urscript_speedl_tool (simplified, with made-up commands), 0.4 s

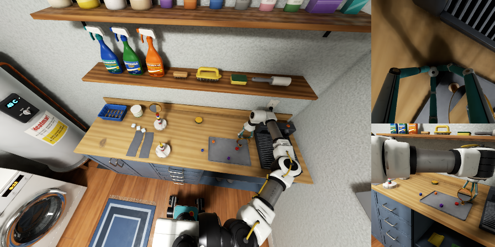R 483 947 530, 0 100 0, -18 0 -98, 21, tips 0 -16 198, 15 8 199, -15 9 199. Camera 966, -1 82 58, 100 1 0

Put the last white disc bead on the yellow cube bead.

speedl(in_tool([-0.173, 0.037, -0.078, 0.00, 0.01, 0.20]), a=5)
rq_move(246)
set_thumb([0.000, 0.000, 0.000])
set_index([-0.003, 0.000, 0.000])
set_middle([0.000, 0.000, 0.000])
